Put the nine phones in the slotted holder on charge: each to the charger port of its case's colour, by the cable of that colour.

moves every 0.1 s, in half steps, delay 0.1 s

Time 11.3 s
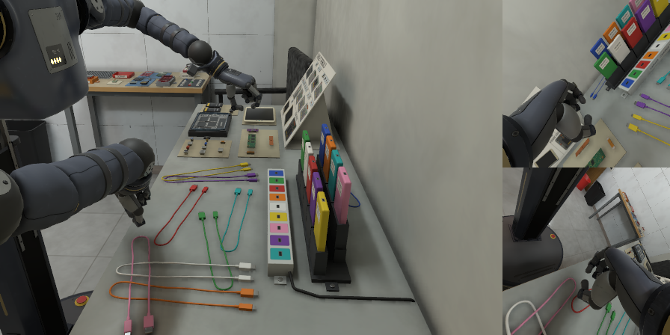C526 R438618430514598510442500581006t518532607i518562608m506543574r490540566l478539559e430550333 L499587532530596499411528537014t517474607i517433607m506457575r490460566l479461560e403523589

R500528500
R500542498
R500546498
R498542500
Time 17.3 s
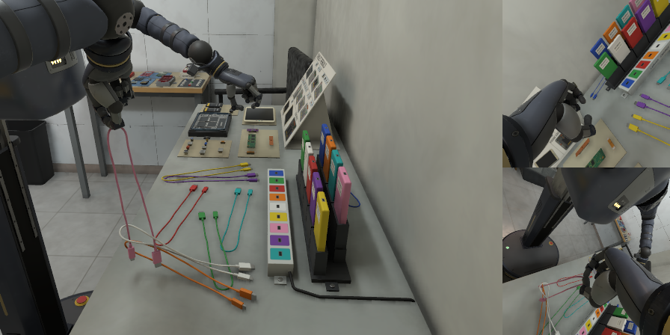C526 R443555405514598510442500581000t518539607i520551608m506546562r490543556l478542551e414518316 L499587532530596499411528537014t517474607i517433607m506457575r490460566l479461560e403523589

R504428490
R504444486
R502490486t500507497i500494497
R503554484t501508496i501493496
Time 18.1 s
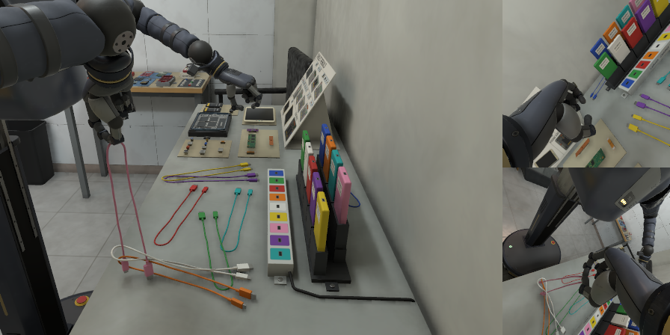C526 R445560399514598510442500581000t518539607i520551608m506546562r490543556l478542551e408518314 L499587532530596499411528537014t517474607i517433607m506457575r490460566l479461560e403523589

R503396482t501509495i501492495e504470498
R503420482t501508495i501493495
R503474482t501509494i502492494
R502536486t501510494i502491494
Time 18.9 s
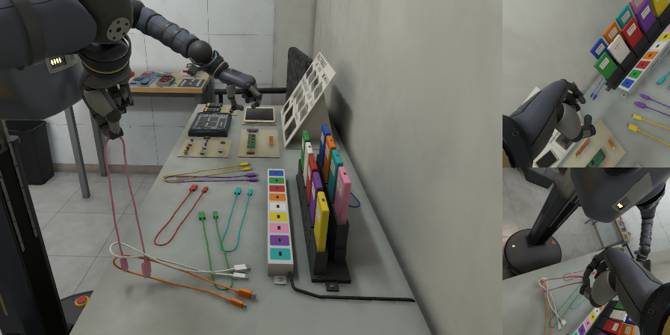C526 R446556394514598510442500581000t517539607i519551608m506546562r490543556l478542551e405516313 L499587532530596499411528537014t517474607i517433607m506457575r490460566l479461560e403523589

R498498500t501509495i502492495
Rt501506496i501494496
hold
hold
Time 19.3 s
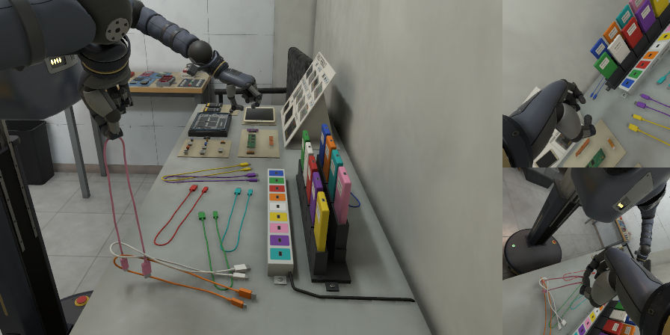C526 R446555394514598510442500581000t517538607i519551608m506546562r490543556l478542551e405516313 L499587532530596499411528537014t517474607i517433607m506457575r490460566l479461560e403523589

hold
R502504500498510504500
R506508500496524508500
R510512500494542512500
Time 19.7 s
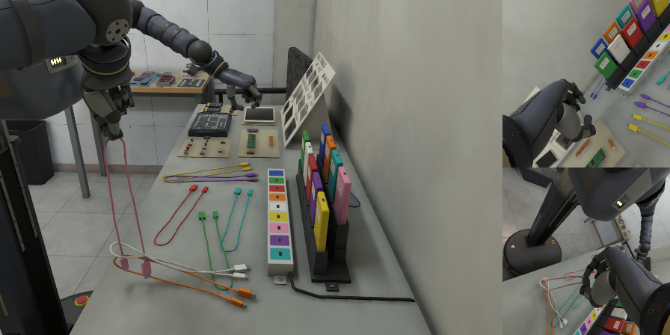C526 R446556394512599508448500586000t517538607i519551608m506546562r490543556l478542551e404516313 L499587532530596499411528537014t517474607i517433607m506457575r490460566l479461560e403523589

R512512500494554514500
R514510500495560516500
R514504498495562516500
R514490498499560518500
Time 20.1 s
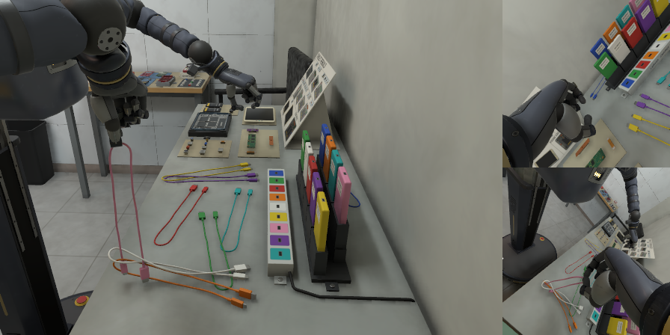C526 R449558393502600500488500599000t517538607i519551608m506546562r490543556l478542551e400516313 L499587532530596499411528537014t517474607i517433607m506457575r490460566l479461560e403523589

R512476498501556516500
R510456500500546512500
R506442500500532510500
R504442500502518506500
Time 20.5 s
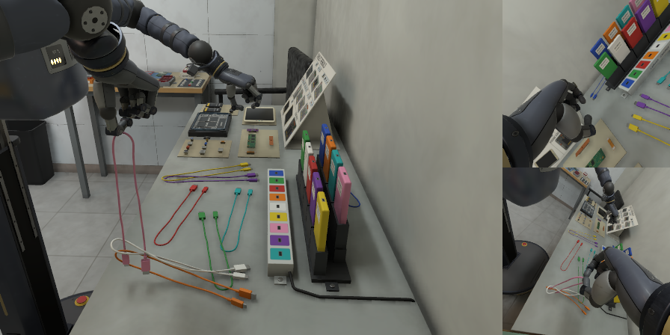C526 R450550393492600502522500598000t517538607i519551608m506546562r490543556l478542551e398514312 L499587532530596499411528537014t517474607i517433607m506457575r490460566l479461560e403523589

R502456500
R500490500500500500500t501507496
R500524500t501508495i501493495
R500548500t502510495i502492495
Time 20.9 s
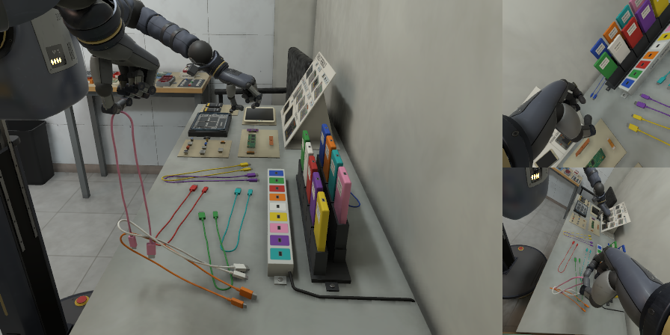C526 R451547393491600502524500597000t517538607i519551608m506546562r490543556l478542551e398514312 L499587532530596499411528537014t517474607i517433607m506457575r490460566l479461560e403523589

R500552500t502511494i502491494
R498540500i502490493
R498522500t501508495i501493495
R500508500t501506496i501494496
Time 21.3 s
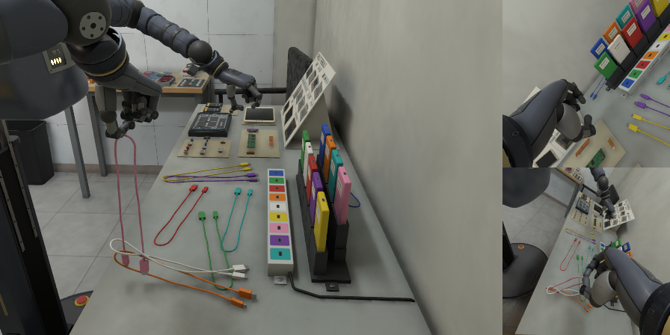C526 R451556393491600502524500597000t517539607i519551608m506546562r490543556l478542551e396515312 L499587532530596499411528537014t517474607i517433607m506457575r490460566l479461560e403523589

hold
hold
hold
hold
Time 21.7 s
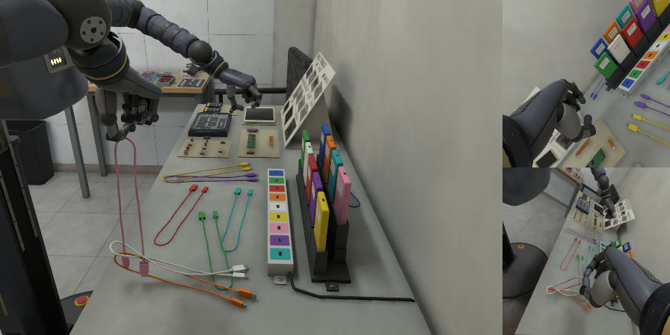C526 R451556393491600502524500597000t517538607i519551608m506546562r490543556l478542551e396515312 L499587532530596499411528537014t517474607i517433607m506457575r490460566l479461560e403523589

L493500478500504500500t501495500i501505500
L486502452500508500500
L479504423500516502500i500505500
L475504405500522502500t500498500
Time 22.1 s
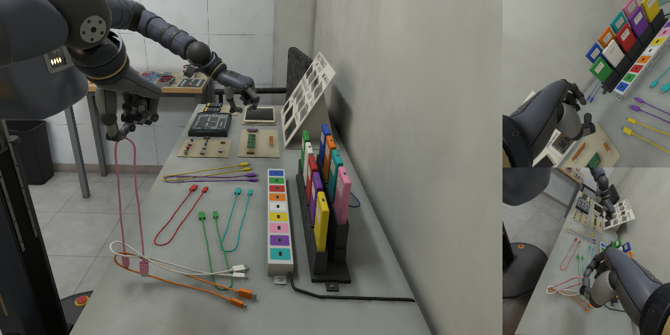C526 R451556393492600502524500597000t517538607i519551608m506546562r490543556l478542551e396515312 L496587523529596497414527543008t518469607i518437608m506457575r490460566l479461560e404528588

L470506391500528504500
L468508385500534504500t500501500
L468506383498538504500t500498498i501505498m500500498r500500499l500500499
L470506383498540504500t500499500i500501500m500500499r500499500l499500500
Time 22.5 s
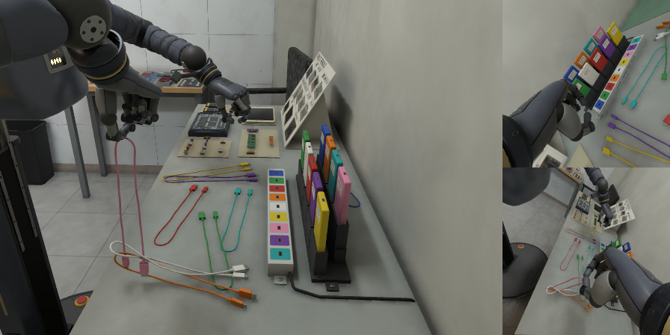C526 R451556393492600502524500597000t517538607i519551608m506546562r490543556l478542551e396515312 L490589499525596491426525562006t517468606i518439607m506457574r490460566l479461559e412541583

L470504383498542504500t501496498i501504498m500500499r500500499l500500499
L470504383500542504500t500500501i500498501m500500501r500500501l500500501e567546454
L470506385500544506500
L470506385498544506500
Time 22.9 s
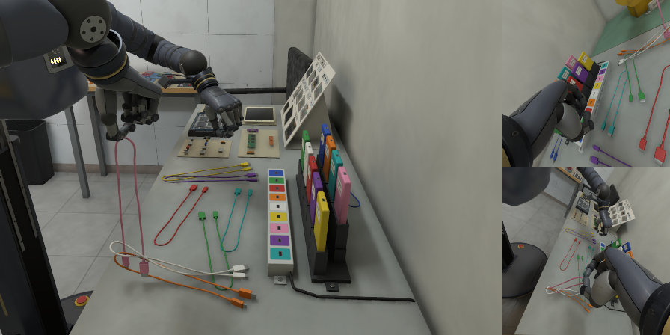C526 R451556393492600502524500597000t517538607i519551608m506546562r490543556l478542551e396515312 L483590473518597484447523582004t518467606i519440607m506457574r490460566l479461560e426552572

L470506385498542504500
L470506385498542504500
L470506383498540504500
L472510381498538504500
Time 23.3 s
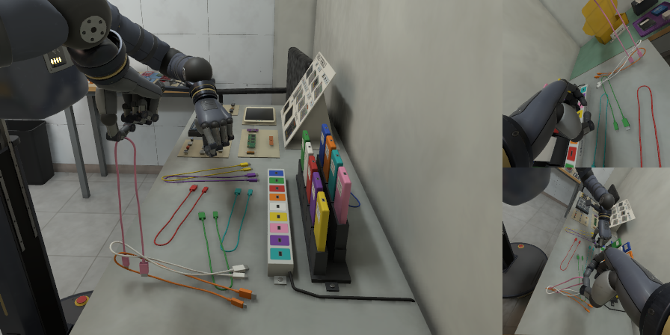C526 R451556393492600502524500597000t517538607i519551608m506546562r490543556l478542551e396515312 L476591448509597479474522594005t518467607i518439608m506457574r490460566l478461560e441560556

L476516381500534504500
L478520381500532504500
L482526379498526502500
L484530378498518502500
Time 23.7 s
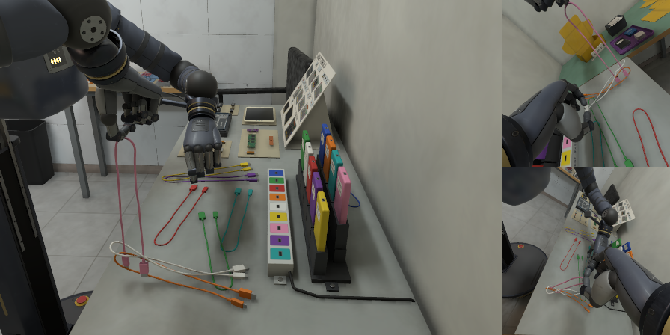C526 R451556393492600502524500597000t517538607i519551608m506546562r490543556l478542551e396515312 L471596423501598478496522597005t518467607i518439608m506457574r490460566l478461560e453565533

L484530378
L484534380
L484550388
L489566404
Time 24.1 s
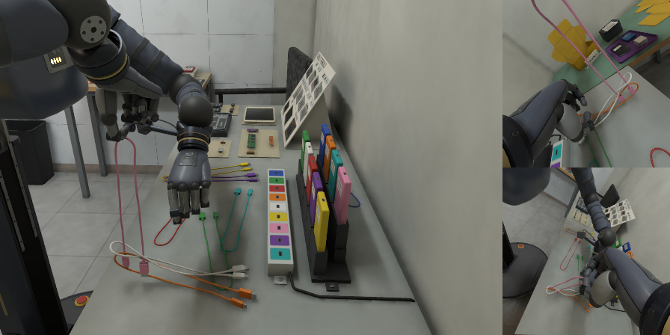C526 R451556393492600502524500597000t517538607i519551608m506546562r490543556l478542551e396515312 L468604397499598478500522598005t518467607i518439608m506457574r490460566l478461560e455569509

L492576440
L497576472
L502568494
L502556500
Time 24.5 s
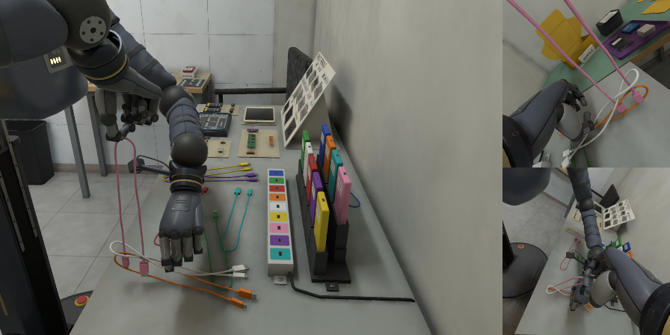C526 R451556393492600502524500597000t517538607i519551608m506546562r490543556l478542551e396515312 L467619388499597478500522597005t518467607i518439608m506457574r490460566l478461560e450573499

L500546500
L500540498
L500530500
L500522500
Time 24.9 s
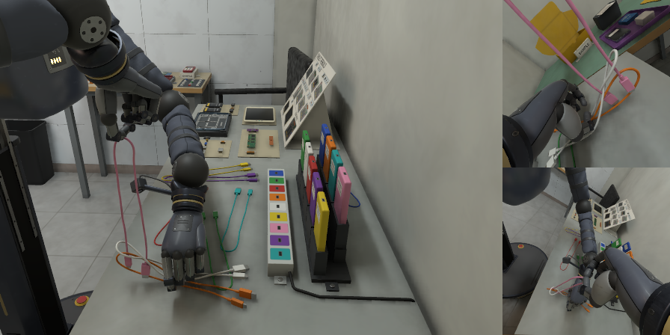C526 R451556393491600502524500597000t517538607i519551608m506546562r490543556l478542551e396515312 L467628388500597477500523597005t518467607i518439608m506457574r490460566l478461560e447575498

hold
L500504502
hold
L500502500
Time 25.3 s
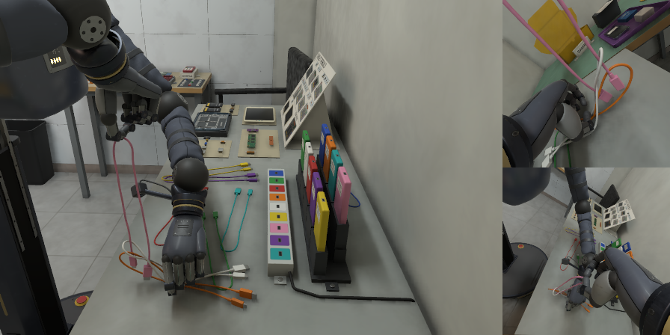C526 R451556393492600502524500597000t517538607i519551608m506546562r490543556l478542551e396515312 L467629388500597477500523597004t518466606i518439608m506457574r490460566l478461560e447576498

hold
L500502500
L500504500t500502501
R500498500 L500508500
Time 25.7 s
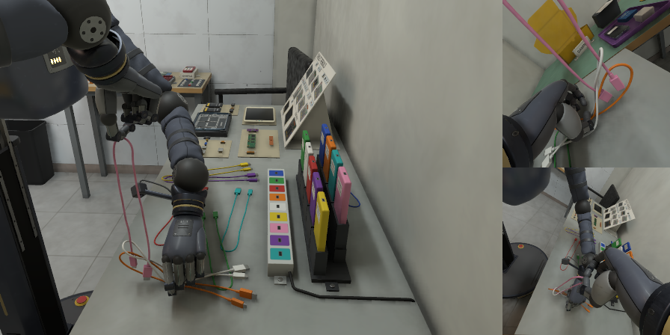C526 R451556393492600502524500597000t517538607i519551608m506546562r490543556l478542551e396515312 L467629388500597477499523597004t518466606i518439608m506457574r490460566l478461560e447576498

R500492498 L500508500
R498484496
R498474496 Lt499502502
R496466494 Lt499502503
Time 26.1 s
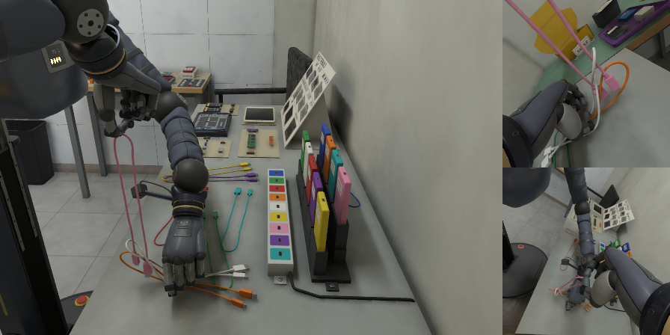C526 R450553393492600502524500597000t517538607i519551608m506546562r490543556l478542551e396514312 L467630388500597477499523597004t518467605i518439608m506457574r490460566l478461560e447576497

R496460494 L500506500
R496458494
R496458494t501508496i501493496 Lt500503503
R496460492t501509495i501492495
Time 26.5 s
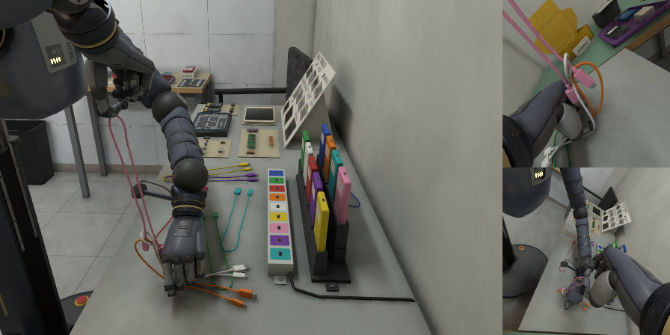C526 R449544392492600502524500597000t517538607i519551608m506546562r490543556l478542551e395513312 L467629388500597477499523597004t517467606i518439608m506457574r490460566l478461560e447576497

R496462492t502510494i502491494
R496464494t501511493i501490493
R498472496t502512493i500490493 L500508502
R500480498t502513492i501489492 Lt499504503
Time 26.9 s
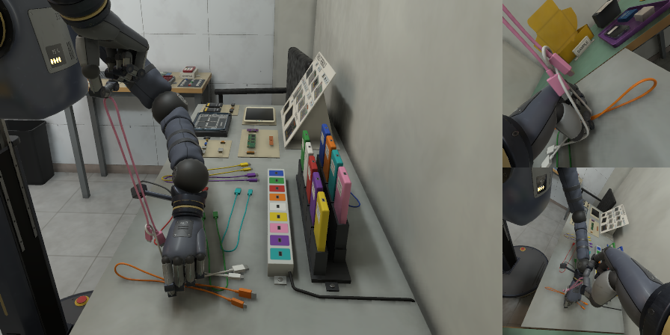C526 R448537390492600502524500597000t516539607i520550608m506546562r490543556l478542551e396513312 L467629388500597477499523597003t518466606i518439608m506457574r490460566l478461560e447576497

R500488500i502489492
Lt499505503
Rt503512493 Lt499505503
Lt499505503
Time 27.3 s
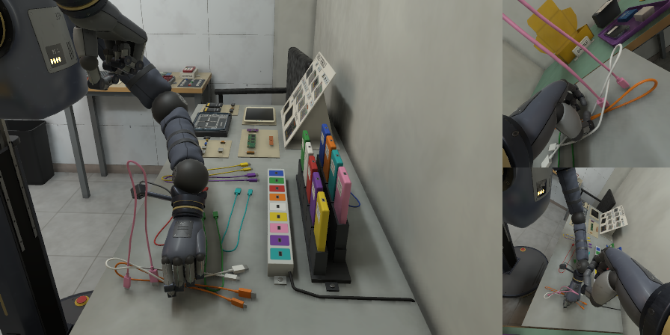C526 R448535390492600502524500597000t516540607i519549608m506546562r490543556l478542551e396512312 L466630388500597477500523597004t517466606i518439608m506457574r490460566l478461560e447576497

Lt499506503
Rt502506497i501497497m500499502r500500501l500500501
Rm500499503r500499502l501499502
Rt502508496i501495496m500499503r500499503l501499502 L500500500
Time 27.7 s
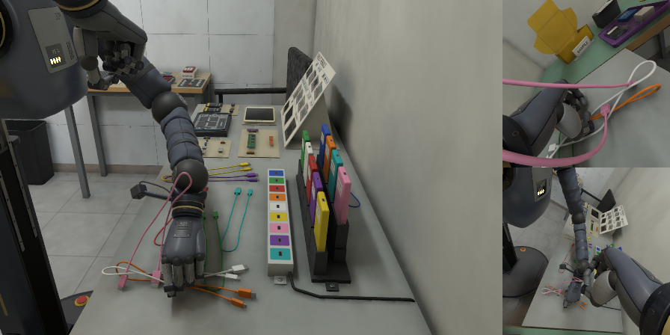C526 R448536390492600502524500597000t516541606i520550608m506545564r490543557l478541552e396512312 L466630388500597477500523597004t517467607i518439608m506457574r490460566l478461560e447576497

Rt503512494i502491494m500500501r500500501
Rt503511493i502491493m500500499r500500499l500500499 Lt500505502
Rr500501498l500501499
Rt503510494i502492494m500500498l500501499
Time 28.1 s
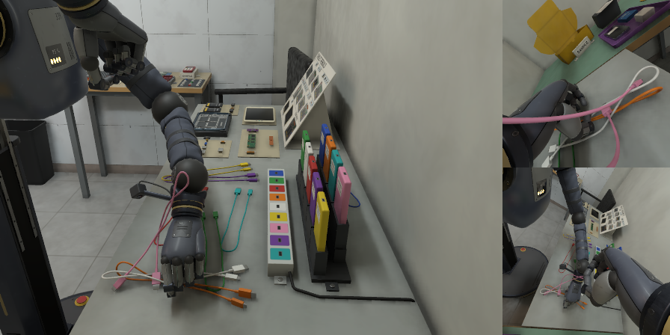C526 R448536390492600502524500597000t516541606i519551608m506544564r490542557l478541552e396512312 L466629387500597477500523597006t517468607i518439608m506457574r490460566l478461560e447576497

Rt503507495i502495496m500500497r500501498l500501498
R504504502t502504496i501497497m500500498 Lt501503501
R516516505504504500500t502498498i500503499m500499502r500499501l501499501 Lt501503500
R528530509508508500500t500489501i497513501m500498507r500496505l501499503
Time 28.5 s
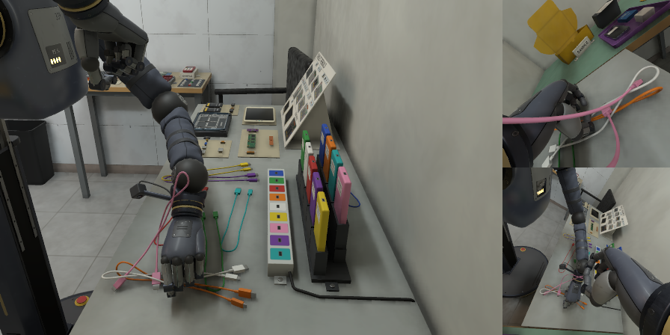C526 R449537391492600504525499597000t517541605i520552606m506544563r490543556l478542551e397513312 L466629387500597477500523597006t517469607i518439608m506457574r490460566l478461560e447576497

R542544513514516500500t500484502i497517502m500499511r500499507l501498508 Lt500502499
R552556514522522499500r500499505l500499505
R559564516526526499500t500494500i499506500m500501505l500499502 Lt500501500
R563568518528528499500r500500502l500500502 Lt500501500
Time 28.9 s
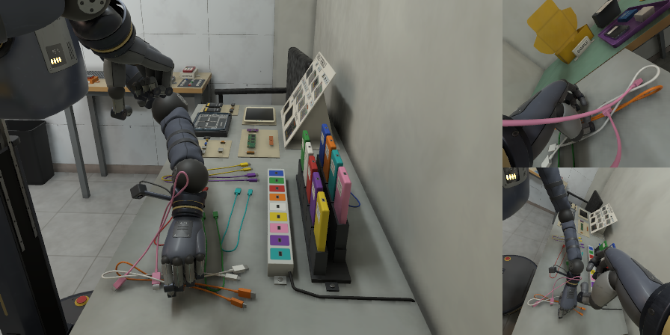C526 R460548394493598519539486591015t517526607i518568608m506543573r490540563l479540557e396515312 L466629388500597477499523597006t518469605i518439608m506457574r490460566l478461560e447576497

R563572520528528499500r500500502
R557572520522524499500i500499500l500500502 Lt500502500
R543564519512514498500t500501500r500500502
R529552517506506498500l500499501 Lt500502501
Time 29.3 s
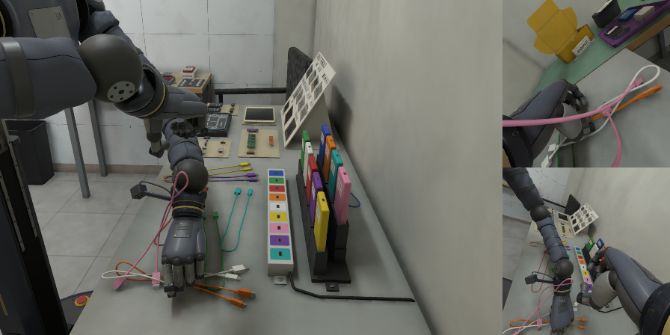C526 R472563399497594534552472581014t517526606i518567608m506543574r490541565l478540559e401519313 L466630388500597478499522597007t517469604i518439608m506457574r490460566l478461560e447576497

R517540515i500499500
R506530512 Lt500502501
R500518508
R500510504
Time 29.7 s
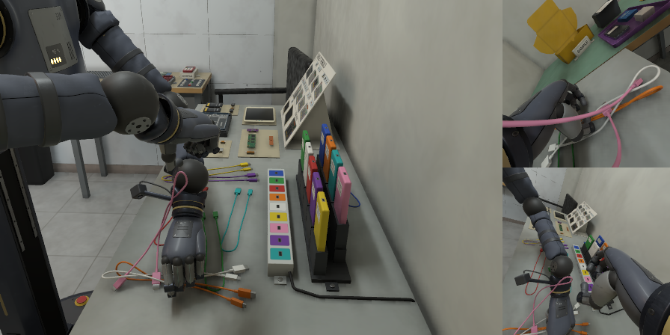C526 R474569401498593535553471580013t517527606i518567608m506543574r490541566l478539560e404522314 L466630388500597477499523597007t517470605i518439608m506457574r490460566l478461560e447576497

hold
Lt500502501
hold
hold
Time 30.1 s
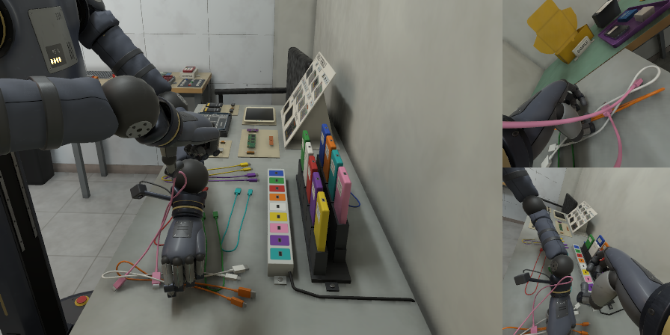C526 R474570402498593535553471580013t517527606i518567608m506543574r490541566l478539560e404522314 L466629388500597477499523597008t517470605i518439608m506457574r490460566l478461560e447576497

hold
hold
Lt500502501
hold
